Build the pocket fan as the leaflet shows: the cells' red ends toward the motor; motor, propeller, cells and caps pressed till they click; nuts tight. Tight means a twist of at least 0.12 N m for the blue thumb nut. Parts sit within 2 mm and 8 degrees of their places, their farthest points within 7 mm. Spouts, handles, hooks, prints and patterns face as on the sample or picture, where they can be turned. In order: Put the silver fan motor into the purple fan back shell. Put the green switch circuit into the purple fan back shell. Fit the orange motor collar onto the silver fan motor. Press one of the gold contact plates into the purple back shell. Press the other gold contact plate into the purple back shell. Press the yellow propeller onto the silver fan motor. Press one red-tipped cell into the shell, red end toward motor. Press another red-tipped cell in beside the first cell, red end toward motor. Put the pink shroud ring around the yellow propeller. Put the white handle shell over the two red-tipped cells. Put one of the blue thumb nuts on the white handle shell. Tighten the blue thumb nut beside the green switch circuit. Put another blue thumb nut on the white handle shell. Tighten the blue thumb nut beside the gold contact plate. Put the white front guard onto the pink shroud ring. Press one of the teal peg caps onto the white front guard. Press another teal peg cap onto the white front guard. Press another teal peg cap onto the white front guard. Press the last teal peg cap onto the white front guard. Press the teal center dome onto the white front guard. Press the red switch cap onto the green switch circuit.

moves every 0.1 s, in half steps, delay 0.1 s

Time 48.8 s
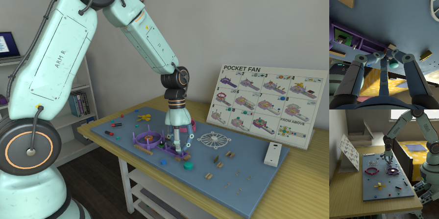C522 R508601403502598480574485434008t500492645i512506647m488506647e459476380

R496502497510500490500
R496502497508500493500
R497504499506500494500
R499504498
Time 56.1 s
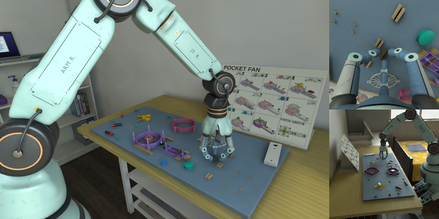C522 R537603391500600500423500564022t500481646i517510647m483510647e474483374

hold
hold
hold
Rt500504500i498499500m502499500
hold
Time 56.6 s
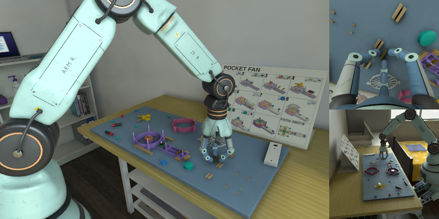C522 R537604391500600500423500564022t500481646i517510647m483510647e475484374

Rm502499500
Rt500504500i498499500m502499500
Ri498499500m502499500
Rt500504500i498499500m502499500
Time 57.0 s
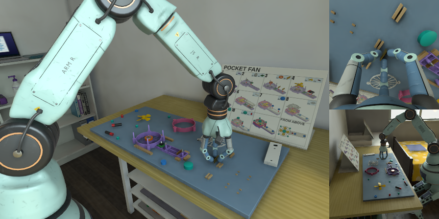C522 R537604391500600500423500564016t500486647i514508647m485508647e475484374

Rt500505498i498499500m502499500
Rt500506498i498499500m502499500
Rt500507497
Rt500506498
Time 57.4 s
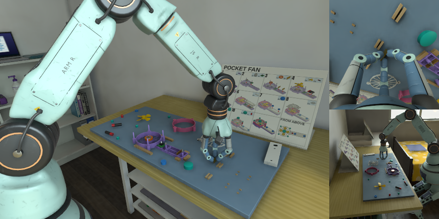C522 R537604391500600500423500564010t500491645i513508647m487508647e475484374

Rt500506497i498498499m502498499
Ri498497499m503497499
R498496501i497495498m502496499
R489480504i497494498m502495499
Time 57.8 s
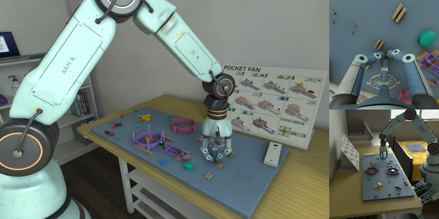C522 R537604391500600500423500564008t500493645i512508647m488508647e475484374

R473464513503502501500m502494499
R440462529504502503500m502495498
R412468543503504505500
R395476550504506507500
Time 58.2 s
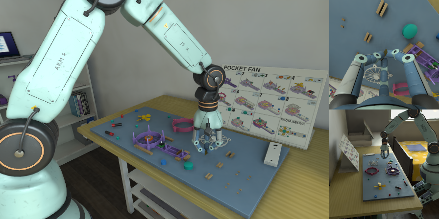C522 R528597396499600501424498565007t500493645i512507647m488507647e468479374

R391484552507506508500
R398494548507504508500
R407504543507504508500
R436516529
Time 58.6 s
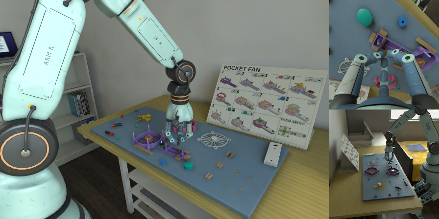C522 R508594406495600505426493567007t500493645i512507647m488507647e455472373

R468524516502500503500
R488524507
R497518502
R500508500
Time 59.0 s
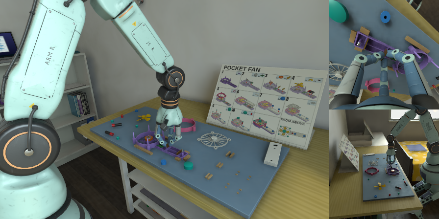C522 R498599410493600507427490568007t500493645i512507647m488507647e454472375

hold
hold
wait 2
R496502500512502493500
R494504497523502487500
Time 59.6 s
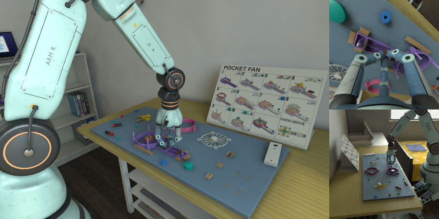C522 R498600410493599508427489568007t500493645i512507647m488507647e455472375

R495504496522500486500
R497506495515500487500
hold
R498500501501500497500
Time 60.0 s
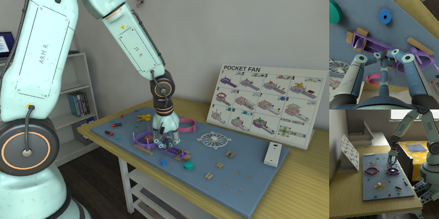C522 R497601410503597522427487567007t500493645i512507647m488507647e451470372

R497500502
R495500503
R497502502496500505500
R499502503490500510500
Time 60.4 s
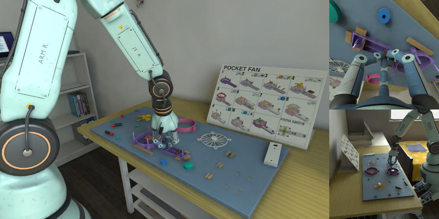C522 R497601410504597522426488567007t500493645i512507647m488507647e451470372

R502502503486500512500
R504502503488500511500
R504502503490500510500
R504502503490500510500
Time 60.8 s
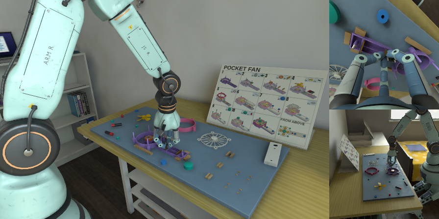C522 R497602411495599513428487568007t500493645i512507647m488507647e454472374

R501502502491500508500
R501504502494500506500
hold
hold
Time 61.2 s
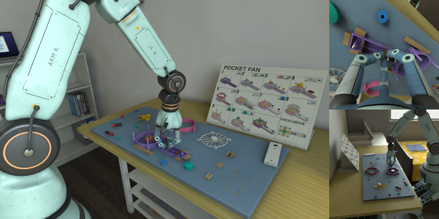C522 R497602411490599507428487569007t500493645i512507647m488507647e456474377

hold
Rt500503499i500500499m501498499
R500500500499500498500t500499500i499500500m500499500
R500496500491500489500t500498500i502501500m498501500
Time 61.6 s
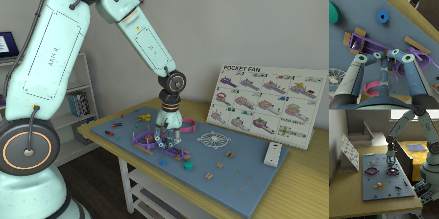C522 R497602411490599507428488569008t500493645i512508647m488507647e457474377

R498490501487498480500
R497486504491498484500
R501486502
R505488497
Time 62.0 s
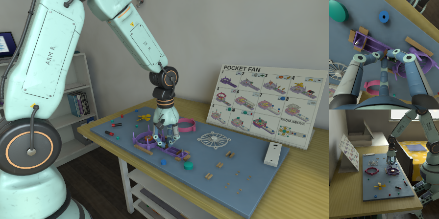C522 R497600411500600500427499568011t500490645i513508647m487508647e453472376

R507492496
R505498497
R503502498
R502506499
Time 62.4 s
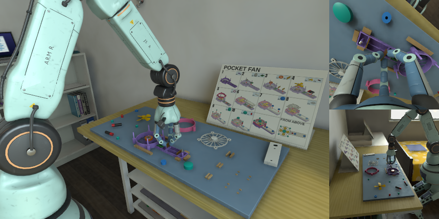C522 R498598410500600500427500568011t500490645i513508647m486508647e452471376

R500508500
R500510500
R500512500
R500514500
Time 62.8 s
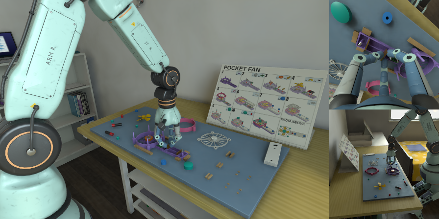C522 R499600410500600500427500568011t500490645i513508647m486508647e453472376

R499514498
R500512500
R500510500i499499500m501499500
hold
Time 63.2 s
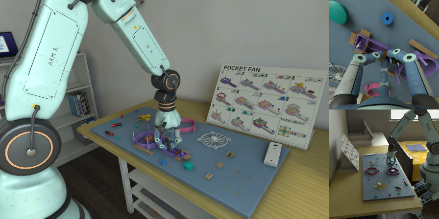C522 R498603410500600500427500568011t500490645i513508646m487508646e455473377

hold
R500500500
R500494500m500500501
R500490500
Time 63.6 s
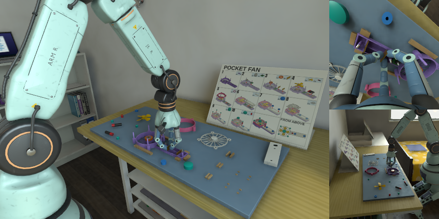C522 R498602410500600500427499568010t500490645i513507647m487507647e455473377

R501490502
R503494501
hold
R499498498
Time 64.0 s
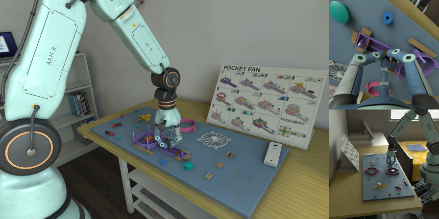C522 R499601410500600500427500568010t500490645i513508647m487507647e454472377

hold
hold
hold
R501504502
hold
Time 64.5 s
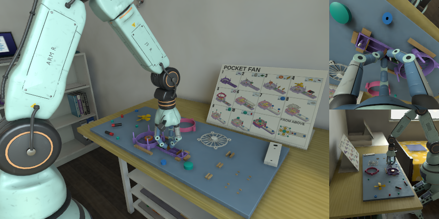C522 R499601410500600500427500568010t500490645i513508647m487507647e453472377

R500502500
hold
hold
hold
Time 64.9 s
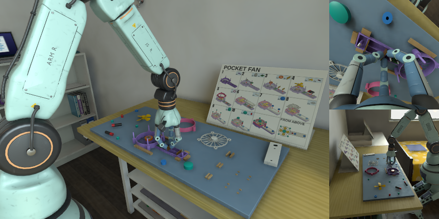C522 R499601410500600500427500568010t500490645i513508647m487507647e454472377

Rt500515494i499499500m501499500
hold
Rt500514494m501499499
Rt500515492i498495498m502495497
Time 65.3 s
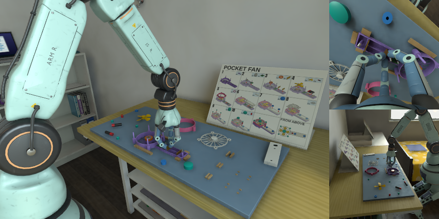C522 R499601410500600500427500568008t500497644i512510648m488510648e454472377

Rt500516490i497491497m502491496
Rt500517488i497487495m503487495
Rt500518487i495485495m505485495
Rt500519486i494485494m506485495
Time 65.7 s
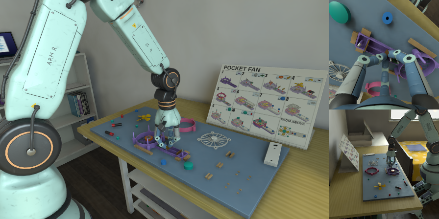C522 R499601410500600500427500568007t500499643i512511647m488511647e454472377

hold
hold
R500498500
R500496500501500502500
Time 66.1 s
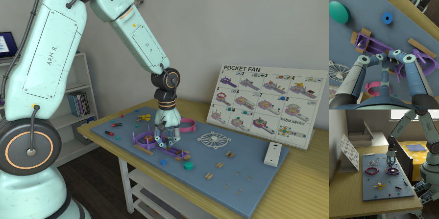C522 R499601410500600500427500568006t500499643i512511647m488511647e454472377

R501494497510500510500
R503494494519500521500
R505496493525502527500
R504500495526502526500
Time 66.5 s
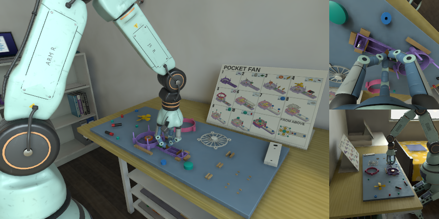C522 R498600409489599510428485568006t500499643i512511647m488511647e455473375

R504500500518500515500
hold
hold
hold
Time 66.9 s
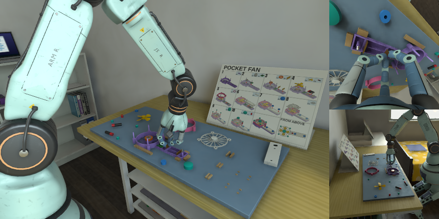C522 R499600410480596520430471566006t500499643i512511647m488511647e460474374

hold
R496502497512500489500
R494504494524498477500
R493504492522498478500
R497506495515500485500
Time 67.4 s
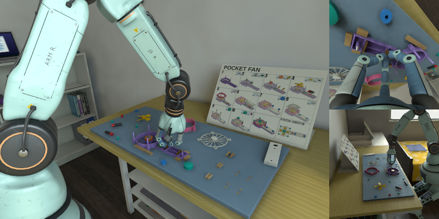C522 R498600410488595529427471563006t500499643i512511647m488511647e457472372

R499504498507500492500
R498502501
R497500502
R497500502
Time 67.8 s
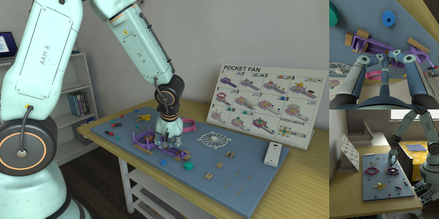C522 R498601409495593535425473561006t500499643i512511647m488511647e456471371

R497500502494500506500
R499502503490500510500
R502502503488500511500
R503502501488500511500
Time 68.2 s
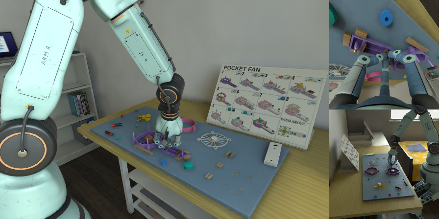C522 R497601410491594532426472562006t500499643i512511647m488511647e456472372

R501502502488500511500
R501504502490500510500
R503504501492500507500
R502504499494500506500
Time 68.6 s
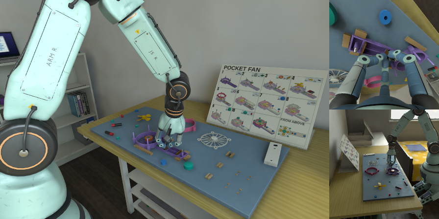C522 R498602410484596524428472564006t500499643i512511647m488511647e459474374

R500504500
R500506500
hold
hold
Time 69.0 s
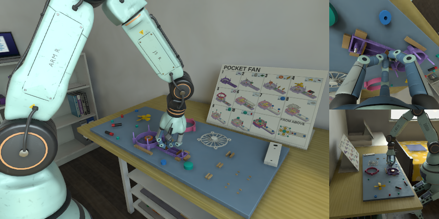C522 R498602410481596521429472565006t500500643i512511647m488511647e460475375

R500508500
R500510500
R500510500
R500512500
